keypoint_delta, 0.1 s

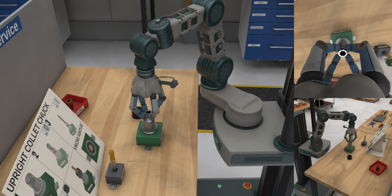R -33 708 907, 0 100 -1, -89 0 -46, 29, tips 0 -25 156, 24 0 157, 0 23 158, -24 0 157. Base. Camera 834, -3 58 81, 100 5 0

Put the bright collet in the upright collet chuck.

R500491499506499504495499497t500497499i503500500m500503499r497500499
